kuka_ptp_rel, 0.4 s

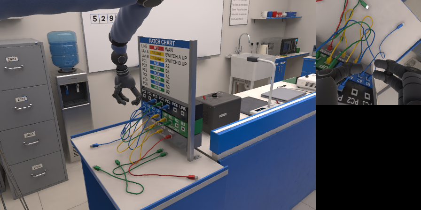R joints 97 26 -115 109 -57 -12 53, 750 -13 1050, 23 15 -96, -46 89 3, 25, tips 0 -25 159, 15 23 160, -15 23 160. Torso joints 906. Base. Camera 182 -1051 1464, 55 76 -34, 80 -59 -2

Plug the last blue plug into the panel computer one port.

PTP_REL {A1 0.76, A2 -3.23, A3 -3.45, A4 0.87, A5 2.34, A6 4.25, A7 -26.48}
GRIP(24.8)
SET_torso({t1 1.4})
